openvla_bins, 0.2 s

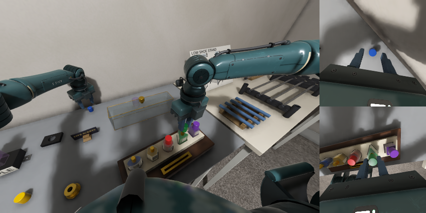R 93 71 396, 0 76 65, 86 -33 38, 25. L -429 -15 629, -22 64 73, 48 -58 66, 50. Base. Camera 460, 0 -75 -66

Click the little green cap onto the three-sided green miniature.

128 128 128 128 128 128 0 128 128 129 128 128 128 115 128 128 128
